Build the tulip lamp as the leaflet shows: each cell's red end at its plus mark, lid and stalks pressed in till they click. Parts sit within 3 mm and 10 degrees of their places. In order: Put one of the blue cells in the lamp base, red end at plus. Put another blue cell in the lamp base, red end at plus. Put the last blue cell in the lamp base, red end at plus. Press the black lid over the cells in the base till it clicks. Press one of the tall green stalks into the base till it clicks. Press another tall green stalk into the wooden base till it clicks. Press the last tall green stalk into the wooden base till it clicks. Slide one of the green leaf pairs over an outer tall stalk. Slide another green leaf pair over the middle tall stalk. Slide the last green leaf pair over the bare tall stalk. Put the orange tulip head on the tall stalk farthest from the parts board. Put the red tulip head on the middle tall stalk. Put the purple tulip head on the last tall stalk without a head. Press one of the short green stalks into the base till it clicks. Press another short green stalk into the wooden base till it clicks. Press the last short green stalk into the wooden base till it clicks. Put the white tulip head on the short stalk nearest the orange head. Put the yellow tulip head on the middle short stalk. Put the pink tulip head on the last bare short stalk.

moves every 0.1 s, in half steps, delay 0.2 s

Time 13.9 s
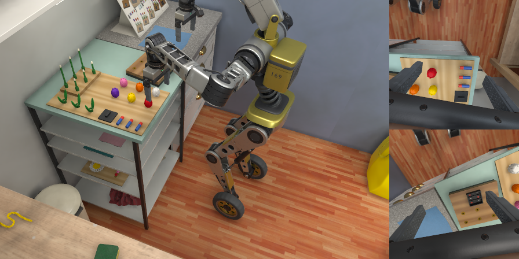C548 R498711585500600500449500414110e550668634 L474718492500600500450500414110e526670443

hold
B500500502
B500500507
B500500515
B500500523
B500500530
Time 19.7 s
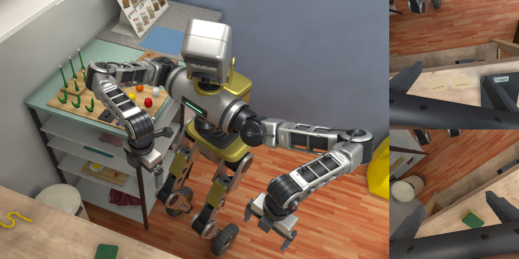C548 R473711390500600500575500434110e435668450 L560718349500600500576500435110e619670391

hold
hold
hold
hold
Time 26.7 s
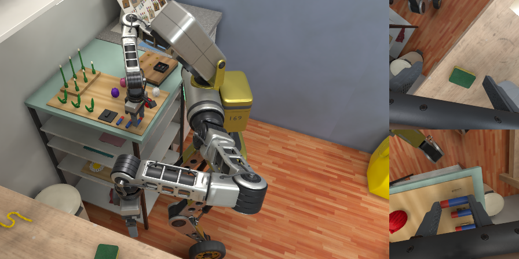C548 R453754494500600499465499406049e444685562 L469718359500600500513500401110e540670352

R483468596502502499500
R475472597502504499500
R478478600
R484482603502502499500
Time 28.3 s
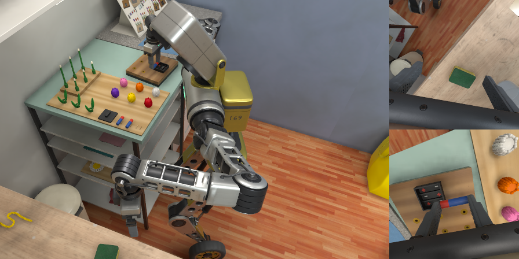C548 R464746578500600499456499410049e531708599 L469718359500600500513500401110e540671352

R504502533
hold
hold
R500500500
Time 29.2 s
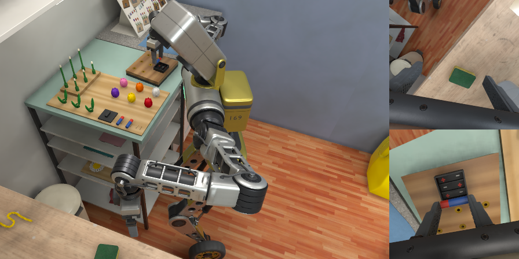C548 R465751586500600500455500411049e535705598 L469718359500600500513500401110e540670352

R502520499
R500516500500500500510
R500508500500500500508
hold
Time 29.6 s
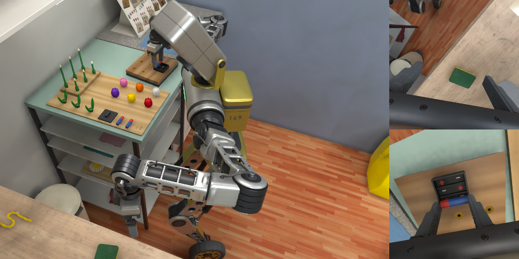C548 R465755586500600500455500411059e536704598 L469718359500600500513500401110e540670352

hold
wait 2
R500496500
R500490500
R499484498
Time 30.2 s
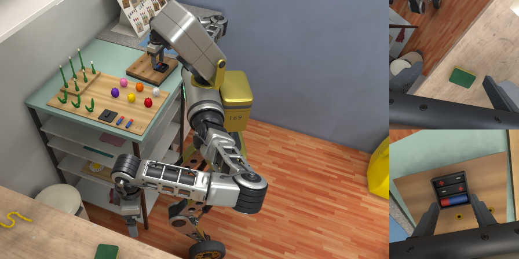C548 R465755586500600500455500411057e536704598 L469718359500600500513500401110e540670352

R498480494
R492474469
R485472437500498500503e465502514
R478478414e443500518
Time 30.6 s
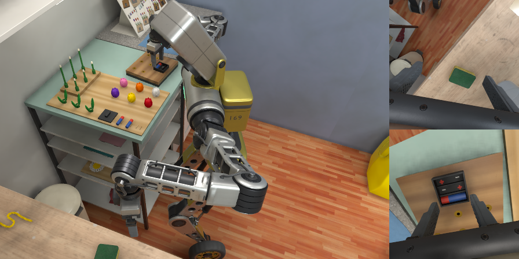C548 R464751585500600500455500411057e534704599 L469718359500600500513500401110e540670352

R471486402500496500500e417492519
R460492400
R452496403500496500503
R453496400498496501500
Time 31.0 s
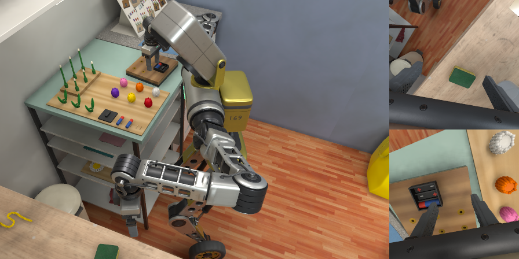C548 R459747565500600501457500410060e516702603 L469718359500600500513500401110e540671352

R461498397
R473502395498498501500
R481504394500496500503e381480462
R491504392500496500500e383480451
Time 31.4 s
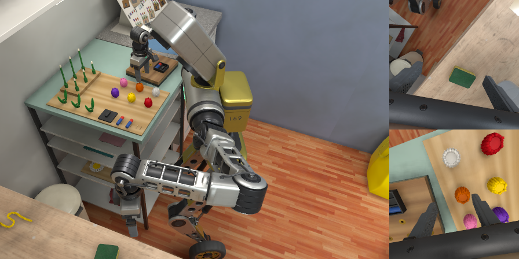C548 R449746543500600500459500409063e488698600 L469718359500600500513500401110e540671352

R497506392498496501500e391480439
R495510393497496499500e395486427
R487510394
R483514393498496501500
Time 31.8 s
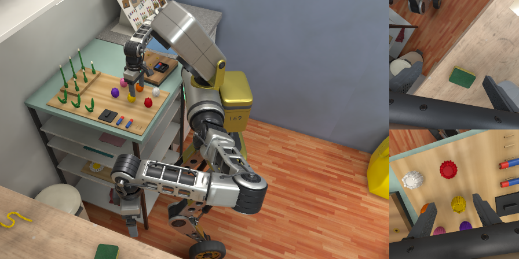C548 R447747516500600501463501407066e462694586 L469718359500600500513500401110e540671352

R479516399
R479512418498498501500
R484508442498498501500
R490504469
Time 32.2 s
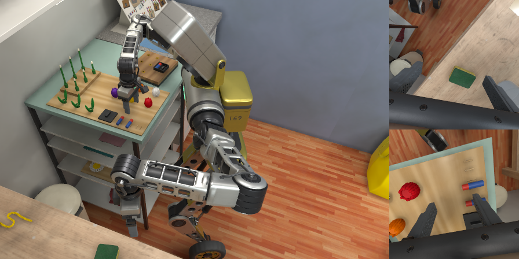C548 R443750495500600500465501406066e445694567 L469718359500600500513500401110e540671352

hold
R500500500
hold
R500504500
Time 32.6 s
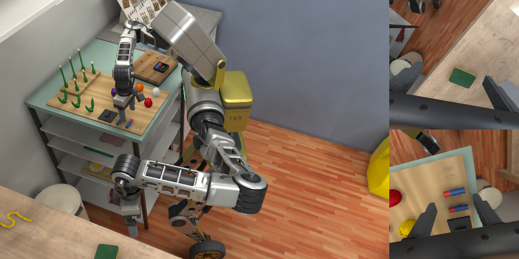C548 R442751491500600500465500406066e443695563 L469718359500600500513500401110e540671352

R500524500
R500546500
R500554500
R500548500
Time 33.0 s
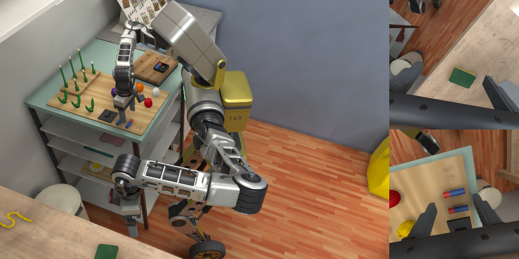C548 R442756491500600500465500406066e443698563 L469718359500600500513500401110e540671352

R501528502
R500508500
hold
R500498500500500500460
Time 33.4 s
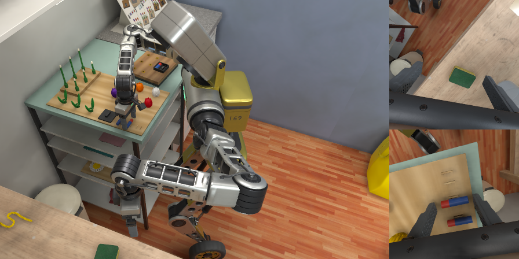C548 R442763491500600500465500406066e443701563 L469718359500600500513500401110e540671352

R500500500500500500460
R500500500500500500460
R500500500500500500490
R500500500500500500490
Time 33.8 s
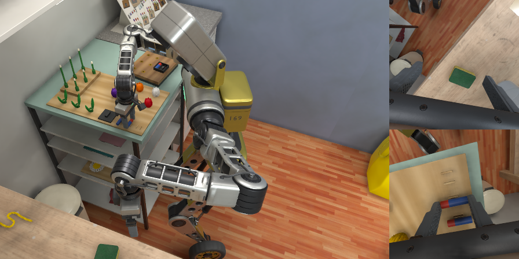C548 R442763491500600500465500406049e443701563 L469718359500600500513500401110e540671352

R500500500500500500490
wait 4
R500494500
R500488500e497488499
R500484500e500486500
R501480504e503488501
R505470519e511482517
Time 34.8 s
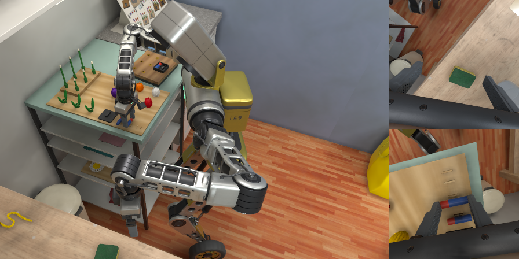C548 R442761491500600500465500406049e443699563 L469718359500600500513500401110e540670352

R513460540
R522460564500502500500
R527464582502504499500
R522468592502504499500
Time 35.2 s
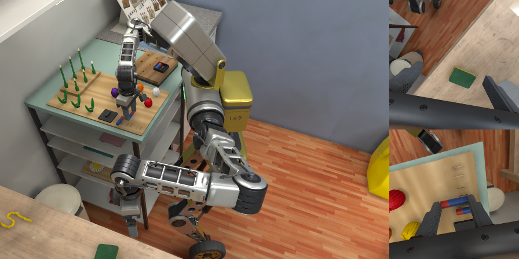C548 R445753499500600499465499407049e448695572 L469718359500600500513500401110e540671352

R513472596
R504478599502504499500
R495482600
R498488601500504500500
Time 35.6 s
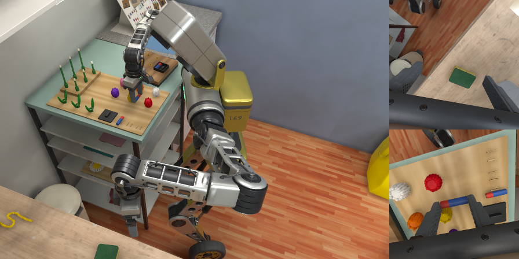C548 R448747520500600500462500408049e467695590 L469718359500600500513500401110e540671352

R505492603500504500500
R515496601
R523498598502502499500
R532502595502504499500
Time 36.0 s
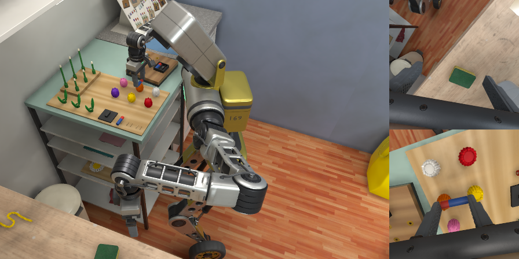C548 R450744545500600499460499408049e492698601 L469718359500600500513500401110e540671352

R540504594e617522504
R549504590502502499500e616526496
R556504584502504499500e615522486
R562506577502504499500e613510476
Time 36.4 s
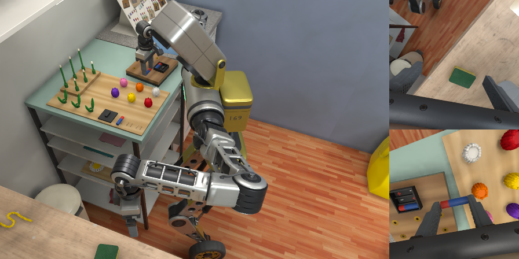C548 R458745563500600499458499409049e518703603 L469718359500600500513500401110e540671352

R563508570500504500500e607500467
R551508560e582498469
R532504544e552492478
R514502525e522488490
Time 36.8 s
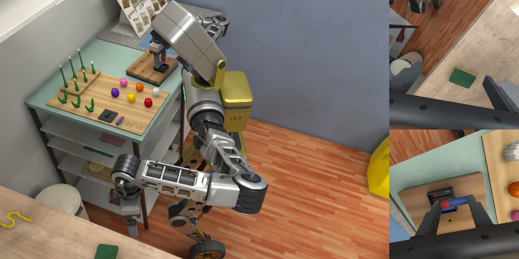C548 R472747580500600499456499410049e541704596 L469718359500600500513500401110e540671352

hold
hold
hold
hold
R499516498500502500500
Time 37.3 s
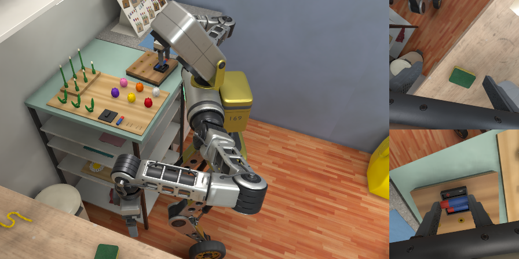C548 R473747582500600500456500410049e543703595 L469718359500600500513500401110e540671352

R500530500
R500528500
R500522500
R500518500
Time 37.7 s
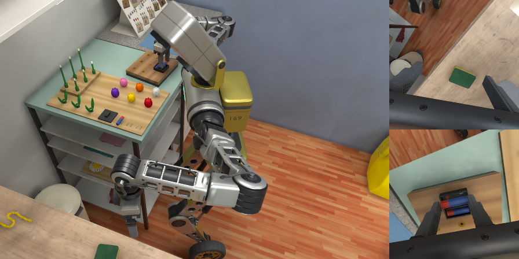C548 R473752582500600500455500411049e544702594 L469718359500600500513500401110e540671352

R500516500500500500510
R500510500500500500508
hold
hold
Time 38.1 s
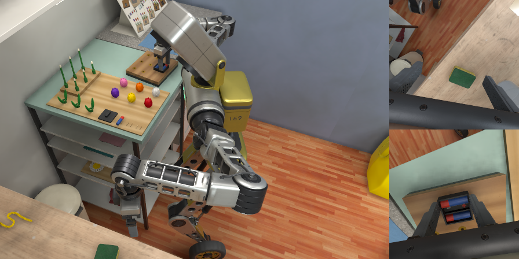C548 R473755582500600500455500411057e544702594 L469718359500600500513500401110e540671352

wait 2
R500494500
R500488500
R500484500
R496482495
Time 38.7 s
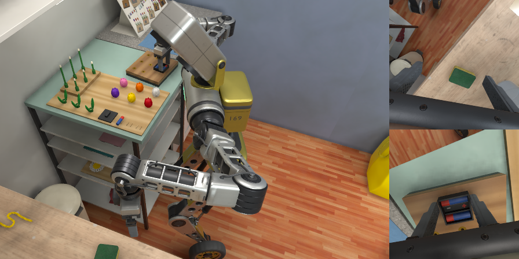C548 R473754582500600500455500411057e544702594 L469718359500600500513500401110e540671352

R480476476e472504515
R462470450500498500503e435504527
R444476432500496500500e404496535
R433488421500496500500
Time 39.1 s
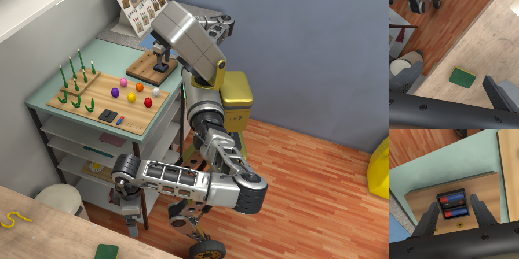C548 R470749578500600500455500411057e537702598 L469718359500600500513500401110e540670352

R436494415500496500500
R442496409500496500503
R452496403
R460498400498498501500
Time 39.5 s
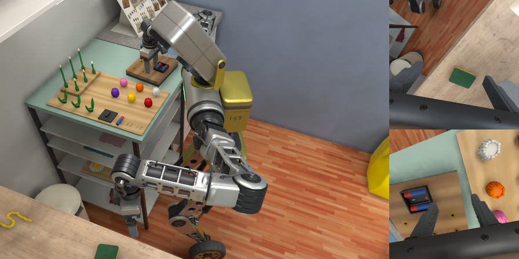C548 R456746560500600500458500409063e510700603 L469718359500600500513500401110e540671352

R471500397498496501500
R477502395498496501503
R477506395498496501500e380490449 Le500500500
R471508396500496500500
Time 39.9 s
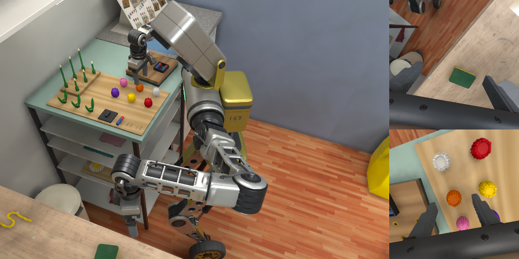C548 R448746538500600500460500408066e482699598 L469718359500600500513500401110e540671352

R464508400500496500500
R458512402498496501500
R455514404498496501500
R456514408498496501500
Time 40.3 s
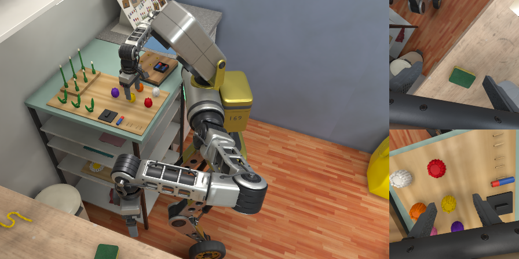C548 R440748512500600500463501407066e457698582 L469718359500600500513500401110e540671352

R464512424
R473508446498498501500e468498450
R486504473
hold
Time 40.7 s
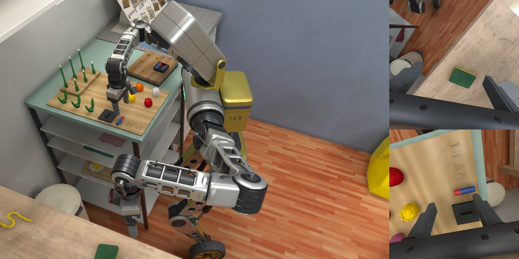C548 R432751495501600500465500406066e445698566 L469718359500600500513500401110e540671352

hold
hold
R500500500
R500514500
